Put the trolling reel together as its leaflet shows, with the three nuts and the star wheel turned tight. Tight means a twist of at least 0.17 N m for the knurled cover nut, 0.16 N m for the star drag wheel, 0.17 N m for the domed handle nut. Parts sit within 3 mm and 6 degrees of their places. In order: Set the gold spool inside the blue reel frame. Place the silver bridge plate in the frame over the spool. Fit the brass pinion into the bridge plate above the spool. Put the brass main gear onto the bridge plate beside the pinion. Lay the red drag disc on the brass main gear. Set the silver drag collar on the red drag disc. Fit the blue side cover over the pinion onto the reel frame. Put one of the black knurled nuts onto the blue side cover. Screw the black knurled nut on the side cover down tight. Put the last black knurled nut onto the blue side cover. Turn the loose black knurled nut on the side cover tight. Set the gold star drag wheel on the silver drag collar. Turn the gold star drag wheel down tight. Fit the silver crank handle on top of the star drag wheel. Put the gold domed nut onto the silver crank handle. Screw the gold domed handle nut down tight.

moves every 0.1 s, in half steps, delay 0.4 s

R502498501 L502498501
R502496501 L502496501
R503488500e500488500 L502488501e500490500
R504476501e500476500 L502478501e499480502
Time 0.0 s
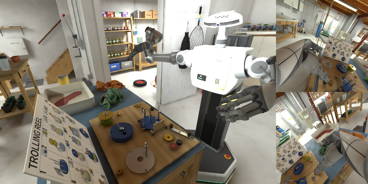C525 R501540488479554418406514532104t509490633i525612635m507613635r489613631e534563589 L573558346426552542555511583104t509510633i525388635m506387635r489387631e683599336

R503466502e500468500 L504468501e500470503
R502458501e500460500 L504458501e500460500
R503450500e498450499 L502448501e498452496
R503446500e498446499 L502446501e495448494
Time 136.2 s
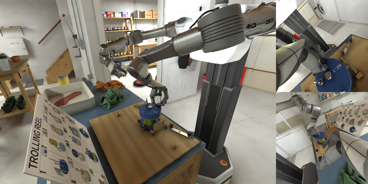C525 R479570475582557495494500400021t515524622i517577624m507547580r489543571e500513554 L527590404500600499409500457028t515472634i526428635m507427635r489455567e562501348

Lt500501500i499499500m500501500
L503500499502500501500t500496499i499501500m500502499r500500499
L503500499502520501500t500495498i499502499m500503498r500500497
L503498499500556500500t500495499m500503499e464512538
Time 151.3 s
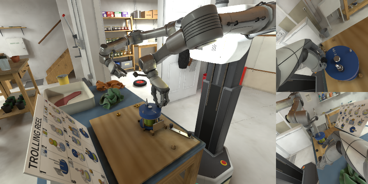C525 R479570475582557495494500400021t515524622i517577624m507547580r489543571e500513554 L528590404500600500431500572018t516467634i526431636m506433635r488453560e553500361

L503498499500462500500t503470489i497516494m500515493r500501503
L504498497502480501500t503471489i497514495r500500497
L504498497502492501500t503471489
L504498497500496500500t503471488r500499497
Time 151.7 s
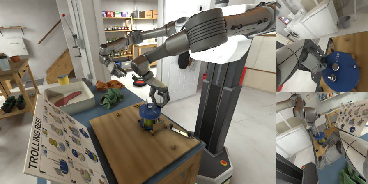C525 R479570475582557495494500400021t515524622i517577624m507547580r489543571e500513554 L528590404500600500404500529019t516467633i526431636m506432635r489454562e556502358

Lt503471488m500513494r500499497
L503498499500500500500t503471488
L503498499500510500500t503471488r500499498
L504498497500528500500t503471488
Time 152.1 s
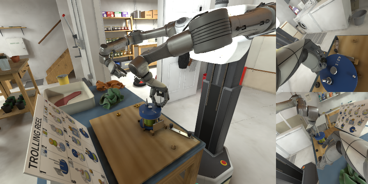C525 R479570475582557495494500400021t515524622i517577624m507547580r489543571e500513554 L527590404500600500401500511016t516465634i526433635m506433635r489456564e557502355

L504498497500544500500t503472488
L504498497500556500500t503472488e483490525
L504498500500554500500t503472488
L503498499500542500500t503472489i498515495
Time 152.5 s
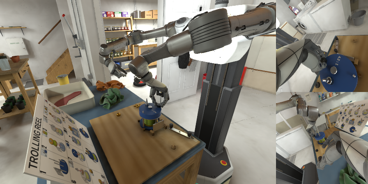C525 R479570475582557495494500400021t515524622i517577624m507547580r489543571e500513554 L527590404500600500401500514016t516465634i526432635m506433635r489455561e557502356

L504498497500528500500t502473489
Lt502473489
L501498498499504502500t502472489
L501498498t502472489
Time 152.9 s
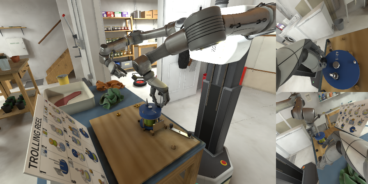C525 R479570475582557495494500400021t515524622i517577624m507547580r489543571e500513555 L528590404500600500413500549015t516464633i525432635m506433635r489454561e554501359

Lt502472489
L502498496500508500500t502473489
L501498498500522500500t502472488
L501498498500526500500t502472489
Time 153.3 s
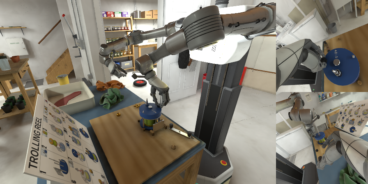C525 R479570475582557495494500400021t515524622i517577624m507547580r489543571e500513554 L528590404500600500420500560015t516464633i525432635m506434635r489454561e554500360

Lt502473489
L501498498499506502500t502473489
Lt502473489
Lt502473489
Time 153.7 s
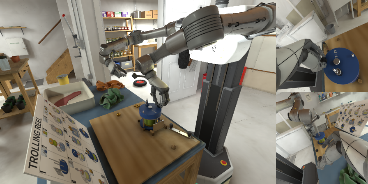C525 R479570475582557495494500400021t515524622i517577624m507547580r489543571e500513554 L528590404501600500424500565015t516464633i525432635m506433635r489454561e553500361

Lt502473489
Lt502473489m500513495
L502498496502496501500t501486496i499508498m500507498
L502498496502488501500t500501500i500501500m500501500
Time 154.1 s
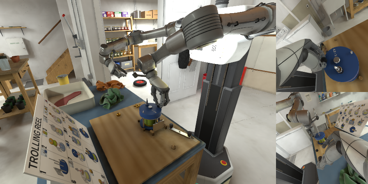C525 R479570475582557495494500400021t515524622i517577624m507547580r489543571e500513554 L528590404501600500429501570015t516464633i525431636m506434635r489454561e553500361

L502498496499466502500i500499500m500499500
L502500496499432502500
L502500496500418500500t501488497i499506498m501505498r500503509e515514478
L504498497502426501500t502477493i498512496m500512495r500502507
L505498498502450501500t504468488i498516495m500517493r500500502
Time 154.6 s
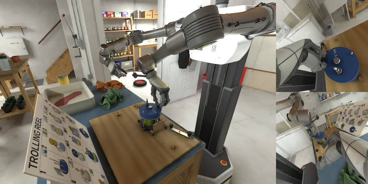C525 R479570475582557495494500400021t515524622i517577624m507547580r489543571e500513554 L528590404500600500426500567017t516465634i526431636m506433635r489454561e554500361

L504498500500476500500t503469488r500500497
L504498500500490500500t503469488i498513496r500500497
Lt504469488m499516493r500499497
Lt504469487r500499497
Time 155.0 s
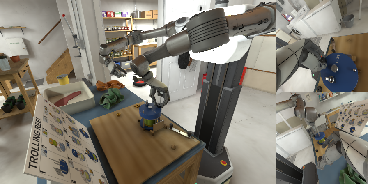C525 R479570475582557495494500400021t515524622i517577624m507547580r489543571e500512554 L528590403500600500402500522017t516465634i525432635m507432635r489456567e556502356

Lt504469487
L503498499500510500500t504469487r500499498
L503498499500528500500t504469487e486494520
L504498500500544500500t504469487
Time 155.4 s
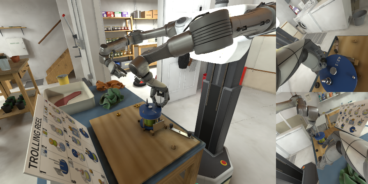C525 R479570475582557495494500400021t515524622i517577624m507547580r489543571e500513554 L528590403500600500401500511015t516465634i526434635m507433635r489455564e557503355

L504498500500554500500t504470487
L504498500500554500500t504470487
L504498500500544500500t504470487
L504498500500530500500t504470487
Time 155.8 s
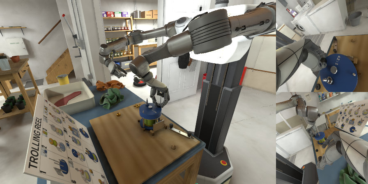C525 R479570475582557495494500400021t515524622i517577624m507547580r489543571e500513554 L528590403500600500402500521015t516465634i526433635m507433635r489454561e556502356

Lt504470487
Lt504470488
Lt504470488
Lt504470488
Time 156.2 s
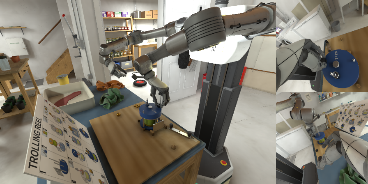C525 R479570475582557495494500400021t515524622i517577624m507547580r489543571e500513555 L528590403500600500416500555015t516464634i526433635m506433635r489454560e555501359

L504498497500508500500t504470487
L504498497500522500500t504470487
L504498497499526502500t504470487
L502498496499516502500t504470487i497515495m500514493
Lt504470487e497496505
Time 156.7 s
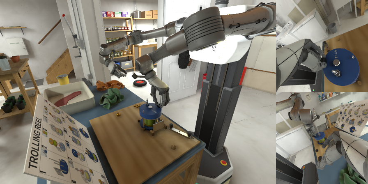C525 R479570475582557495494500400021t515524622i517577624m507547580r489543571e500513555 L528590404500600500420500560015t516464634i526433636m506433635r489454560e554501360

Lt504470487
Lt504470487
Lt504470487
Lt504470487
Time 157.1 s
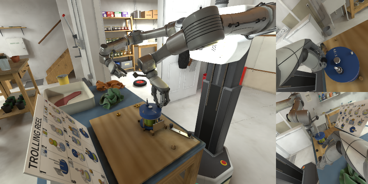C525 R479570475582557495494500400021t515524622i517577624m507547580r489543571e500513554 L528590404500600500429500570015t516464634i526432636m506434635r489454560e554501360

Lt502484495i499508498m500507497
Lt500501500i500501500m500501500
Li500499500m500499500
L502498496
Lt500499500i500499500m500499500
Lt500500499i500498500m500499500
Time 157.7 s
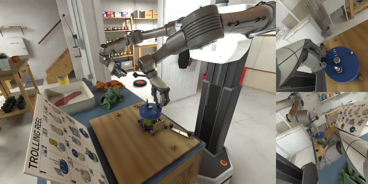C525 R479570475582557495494500400021t515524622i517577624m507547580r489543571e500512554 L528590404500600500429500570016t516465634i526431636m506434635r489454560e554500361

Lt500503499i500495500m500495499r500500501
Lt499506499m501493499r500502505
Lt499505500r500501506
Lm501498501r500501506
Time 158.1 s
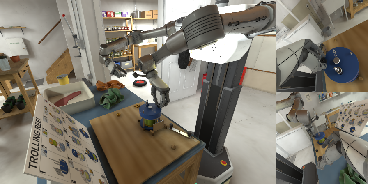C525 R479570475582557495494500400021t515524622i517577624m507547580r489543571e500512554 L528590403500600500429500571020t516468634i526431636m505432636r489454560e554500361

Lt500500501r500501506
L503496499m500501500
L503488499i500501500r500501503
L503476499
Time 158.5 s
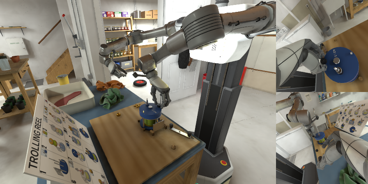C525 R479570475582557495494500400021t515524622i517577624m507547580r489543571e500512554 L528590403500600500429500571031t515473634i526426636m506425635r489455566e554500360

L502466505
L499458515
L496464522500492500500t500503500i500497500m500497501
L496482522500480500500
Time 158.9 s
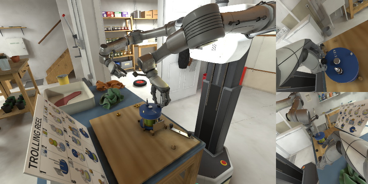C525 R479570475582557495494500400021t515524622i517577624m507547580r489543571e500512554 L528588403500600500429500571030t515472634i526426636m506426635r489456571e554499360

L495496520500470500500m500498500
L495502520501466498500e490506515
L495506524502466501500
L492508530502466501500
